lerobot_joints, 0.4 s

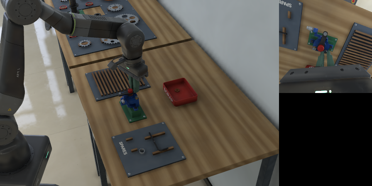R joints -33 31 80 0 68 -14, 513 218 81, 0 0 -100, -73 68 0, 9. Torso joints 369. Base. Camera 662 -853 941, -9 77 -63, 100 8 -5
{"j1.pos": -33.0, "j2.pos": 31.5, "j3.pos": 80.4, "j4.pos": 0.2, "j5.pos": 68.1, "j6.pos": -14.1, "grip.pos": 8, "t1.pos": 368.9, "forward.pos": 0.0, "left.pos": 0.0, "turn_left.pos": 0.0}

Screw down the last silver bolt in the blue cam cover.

{"j1.pos": -32.8, "j2.pos": 31.6, "j3.pos": 80.2, "j4.pos": 0.1, "j5.pos": 68.3, "j6.pos": 1.4, "grip.pos": 22, "t1.pos": 369.0, "forward.pos": 0.0, "left.pos": 0.2, "turn_left.pos": 0.0}
